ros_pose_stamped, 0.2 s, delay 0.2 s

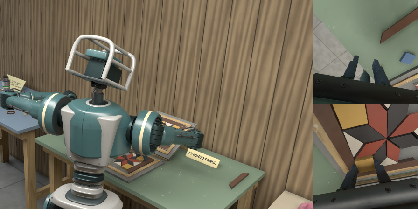R 399 -77 39, 29 -10 -95, 34 94 0, 42. L 378 340 97, 0 0 -100, 35 -94 0, 36. Base. Camera -1246 -629 923, 91 27 -32, 31 -95 8
right_pose: {position: {x: 0.3989, y: -0.0765, z: 0.0394}, orientation: {x: 0.170, y: 0.973, z: -0.026, w: 0.153}}
right_gripper: {position: 0.0418}
left_pose: {position: {x: 0.3780, y: 0.3405, z: 0.0969}, orientation: {x: 0.984, y: 0.176, z: 0.000, w: 0.001}}
left_gripper: {position: 0.0363}
base: {forward: 0.0000, left: 0.0000, turn_left: 0.000}

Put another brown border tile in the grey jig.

right_pose: {position: {x: 0.3983, y: -0.0738, z: 0.0444}, orientation: {x: 0.170, y: 0.973, z: -0.026, w: 0.153}}
right_gripper: {position: 0.0568}
base: {forward: 0.0000, left: -0.0001, turn_left: 0.000}
